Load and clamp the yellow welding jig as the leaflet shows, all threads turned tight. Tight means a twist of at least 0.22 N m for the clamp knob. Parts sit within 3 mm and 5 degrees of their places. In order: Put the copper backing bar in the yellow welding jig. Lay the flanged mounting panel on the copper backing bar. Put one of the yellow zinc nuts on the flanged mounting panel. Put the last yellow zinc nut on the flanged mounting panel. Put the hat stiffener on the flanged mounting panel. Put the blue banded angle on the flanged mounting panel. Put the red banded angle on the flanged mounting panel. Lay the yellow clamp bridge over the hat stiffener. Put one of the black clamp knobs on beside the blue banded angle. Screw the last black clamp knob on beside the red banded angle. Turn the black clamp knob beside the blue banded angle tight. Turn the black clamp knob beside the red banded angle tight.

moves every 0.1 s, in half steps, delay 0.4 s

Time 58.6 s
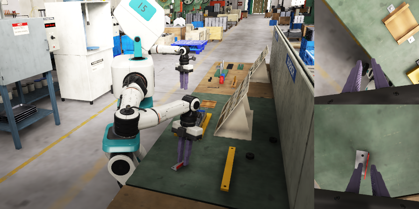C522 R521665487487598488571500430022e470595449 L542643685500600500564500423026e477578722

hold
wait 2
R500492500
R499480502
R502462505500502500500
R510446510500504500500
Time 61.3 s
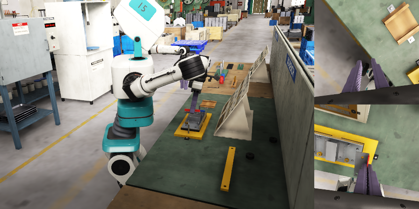C522 R540639563483598504470499405002e532559489 L542643686500600500564500423026e477578722

R500526500
hold
hold
hold
R501504498
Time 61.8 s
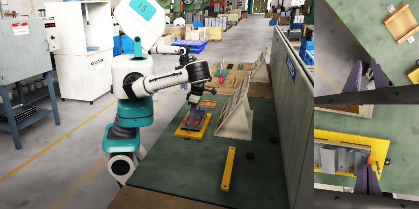C522 R539655567484598506465500406002e537565493 L542643685500600500564500423026e477578722

R500510500
R498512499
R498510499
R500510500
R500510500
R500510500
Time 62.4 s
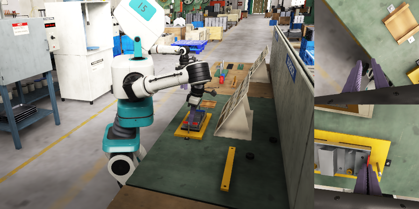C522 R539657567484598506465500406002e537565493 L542643685500600500564500423026e477578722

hold
hold
R500502500500500500511
hold
hold
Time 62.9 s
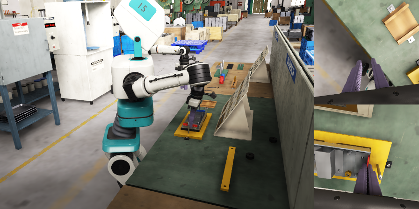C522 R539660567483598506465500406002e538567493 L542643685500600500564500423026e477578722

hold
R500498500
R500488500
R502474501
R508458498500498500500
R518448492500494500500
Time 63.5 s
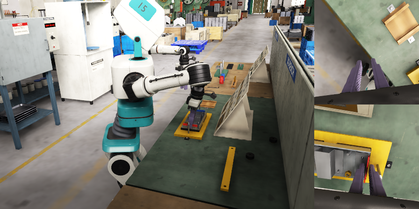C522 R539660567483598506465500406013e538567493 L542643685500600500564500423026e477578722

R541442483499482497500
R561440471497470496533
R576446457498460495500
R585456443500454496500e491496486
R584464432500450496500
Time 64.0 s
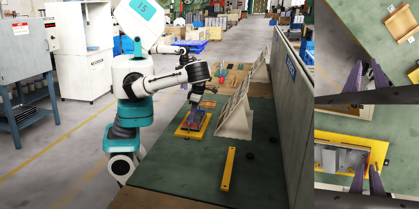C522 R542650565484599506469501405013e535563491 L542643685500600500564500423026e477578722

R577472423499446493500
R571482413499444493500
R564488407499444493500
R551494400502444492500
R539500394504444493500
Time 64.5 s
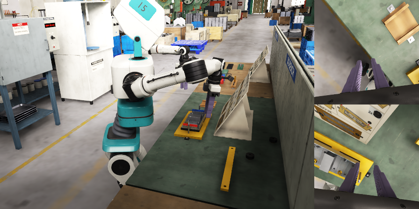C522 R563636550487599500511501401046e532563486 L542643686500600500564500423026e477577722

R525508391503444495500e457520445
R513512391503444495500e451516447
R501518392503446495500
R490528395503448495500
R483536409502454496500
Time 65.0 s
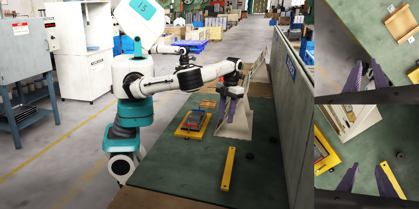C522 R578634523495600498560501420046e524569473 L542643685500600500564500423026e477578722

R480540423503462499500
R483540448500474500500
R490538472500488500500
R496524491
R499508497
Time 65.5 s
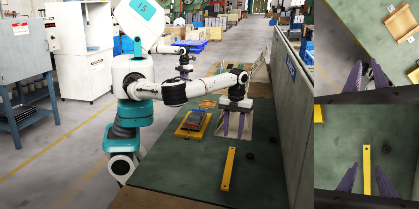C522 R576642495500600500590500457046e508577459 L542643685500600500564500423026e477578722

hold
hold
R493512483
R485524465
R481534451
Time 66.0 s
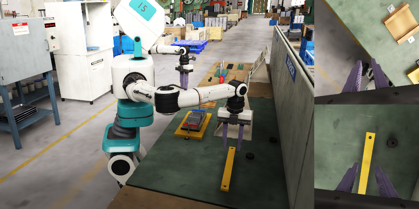C522 R574648489500600500594500465046e506580458 L542643686500600500564500423026e477578722

R482540449
R485546460
R491544475498500499460
R496528486498500499460
R499510497500500500460
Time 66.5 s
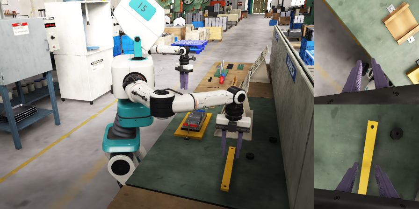C522 R570655480500600500594501465046e499584455 L542643685500600500564500423026e477578722

R500502500
R500500500500500500460
R500500500500500500490
R500500500500500500490
R500500500500500500490
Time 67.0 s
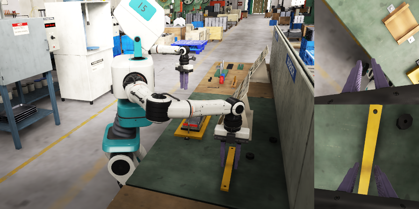C522 R568662476500600500594500465027e498585454 L542643686500600500564500423026e477578722

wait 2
R500492500
R498480504
R492462519
R482450538
R471442562
R463444582e497482501
R459450598
R459454605
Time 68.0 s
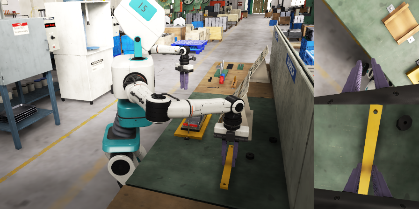C522 R568659478499600500594501465028e497585453 L542643685500600500564500423026e477578722

R462458609
R465462613
R468466615
R472468616e564456546
R477472619e569450557
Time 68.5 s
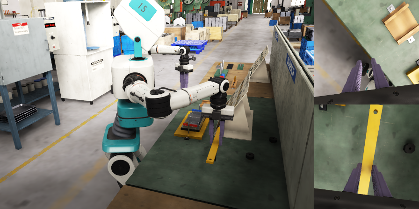C522 R557645504500600499593500464028e501579456 L542643685500600500564500423026e477578722

R480476621e573452571
R483478620e571458579
R487480622e567460591
R491486622e562466599
R495492624e557474605
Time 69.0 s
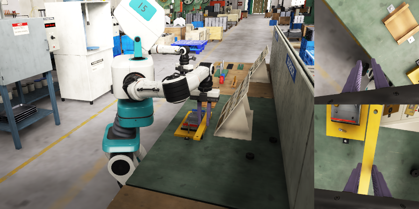C522 R549638535500600499593500464028e520568470 L542643685500600500564500423026e477578722

R499500624e551482612
R503510622e543494610
R508526608e534506602
R510538587e525516584
R509540555e517522552
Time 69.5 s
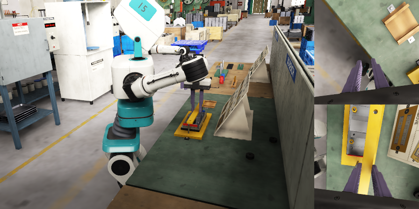C522 R546635569499600499594500465028e537559499 L542643685500600500564500423026e477578722

R505538528e511520526
R503522511e506512510
Re501502503
hold
hold
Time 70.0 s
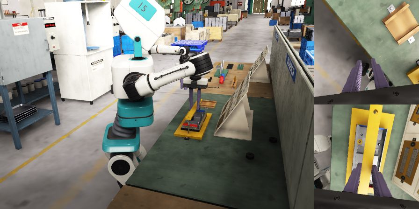C522 R548645591500600499594500465028e544564518 L542643686500600500564500423026e477578722

R500494500
R500500500
R497504501
R497506501
R498506499
R499506497500498500500
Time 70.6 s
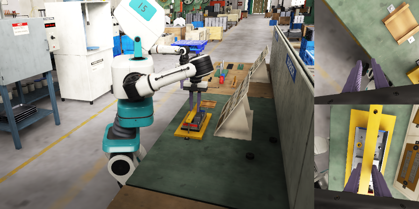C522 R549647592500600500594500465028e544564518 L542643685500600500564500423026e477578722

R499504497
R498502499
R500502500
R499500502
R500498504500502500500
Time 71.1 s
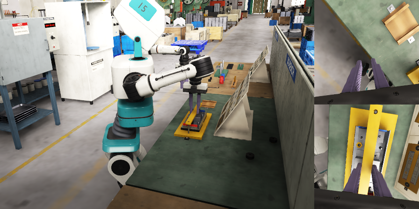C522 R548650592500600500594500465028e545566518 L542643686500600500564500423026e477578722

R502498505500504500500
hold
R501496503
R499500502501500498500
R498502499500498500500
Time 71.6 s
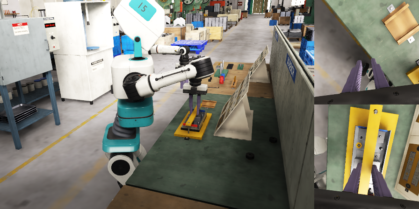C522 R548652592500600500593500464028e545566519 L542643685500600500564500423026e477578722

R498504499
R498502499
hold
hold
R500494500
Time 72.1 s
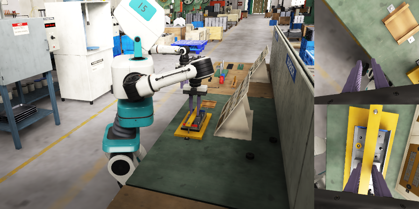C522 R548653592500600500594500465028e545567519 L542643686500600500564500423026e477578722

hold
hold
hold
R500500500500500500514
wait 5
R500498500
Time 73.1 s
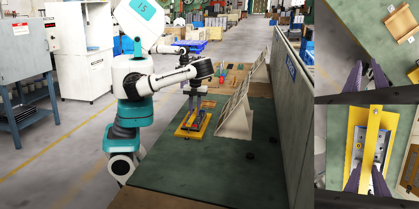C522 R548653592500600500594500465028e545567519 L542643685500600500564500423026e477578722

R500488500
R500478496501500498500
R504472480
R508474459500502500500
R519484431502506496500
R527494408504510493504
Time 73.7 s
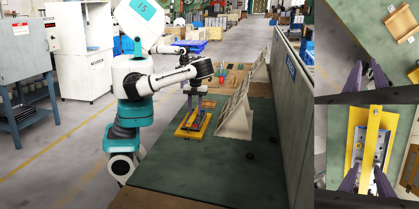C522 R549651592500600500594500465042e545566519 L542643686500600500564500423026e477578722

R530496393505514487500
R533496388507518483500e446498385
R537498388507522483500
R541500390509524482500
R550500393511526479500
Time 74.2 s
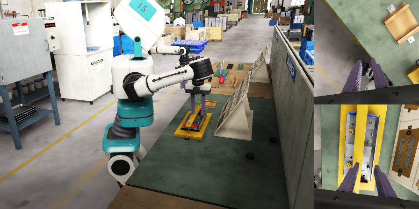C522 R552647577503600502592498461042e541565503 L542643686500600500564500423026e477578722

R561500399512528477500
R576502409515528476500
R587504418519528476500
R598502428519528476500e453528466
R606502439521528477500e472520480
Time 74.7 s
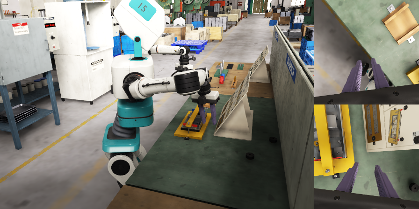C522 R563646546522597509580487442046e522570471 L542643685500600500564500423026e477578722

R615504455523526478500e499518497
R620508471523524478500e519514508
R623510491523524478500e539512521
R622512509524522481500e555508534
R619514523523518483500
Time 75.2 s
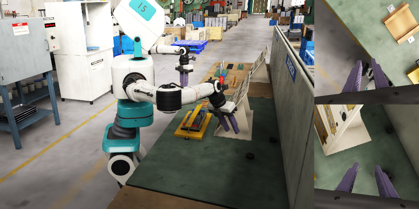C522 R591647523548586517556485418046e507580458 L542643686500600500564500423026e477578722

R613514535520516484500
R594516553514510487500
R573518567509506491500
R554514561
R535510544
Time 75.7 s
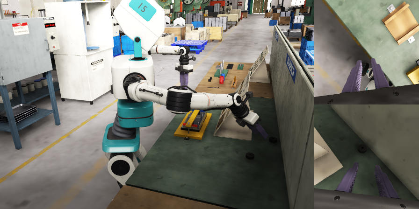C522 R624651522566572523536496407046e522584468 L542643685500600500564500423026e477578722

R518504526
hold
R500500504
hold
R501500503
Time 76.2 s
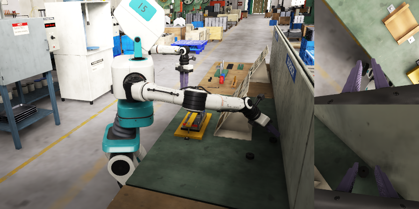C522 R640655535570567524532500405046e533588480 L542643686500600500564500423026e477578722

hold
R500512500500494500500
R500530500500484500500e501506503 Le500498500
R501542498500482500500e504510502
R502542501501484498500
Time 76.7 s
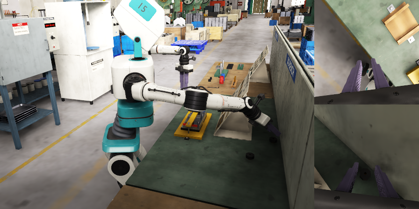C522 R641655536570567524532500405046e533588480 L542643686500600500564500423026e477578722

R500534500500490500460
R500518500500496500460
R500506500500500500460
R500500500500500500500
hold
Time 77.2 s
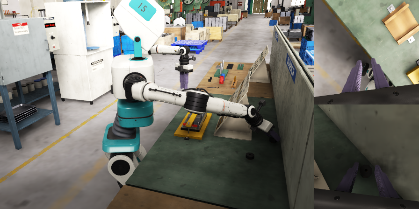C522 R641664536567567533544500410046e534592481 L542643686500600500564500423026e477578722

R500500500500500500490
R500500500500500500490
R500500500500500500490
hold
hold
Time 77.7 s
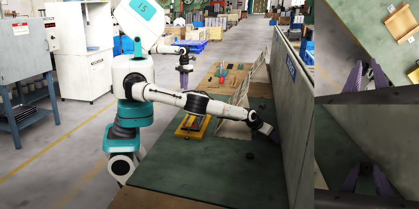C522 R641666536566567533545500411036e534593481 L542643685500600500564500423026e477578722

hold
R500490500
R500480500
R496462495
R487450486
R463456464500496500500
R434470442500492500500
R410476443502486501500
